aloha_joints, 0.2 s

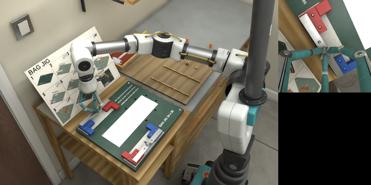R joints 105 -5 -81 48 -92 99 118, 643 166 62, -3 0 -100, -42 91 1, 11, tips 0 -13 199, 11 6 200, -8 6 199. Torso joints 194. Base. Camera 56 705 1004, 36 -57 -73, -85 -53 -1
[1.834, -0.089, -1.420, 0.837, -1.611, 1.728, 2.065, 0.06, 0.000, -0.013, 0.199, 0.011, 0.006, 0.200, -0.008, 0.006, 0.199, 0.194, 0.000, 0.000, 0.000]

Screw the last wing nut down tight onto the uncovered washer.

[1.839, -0.071, -1.420, 0.895, -1.620, 1.715, 2.098, 0.07, 0.000, -0.014, 0.199, 0.012, 0.005, 0.200, -0.008, 0.006, 0.198, 0.194, 0.000, 0.000, 0.000]
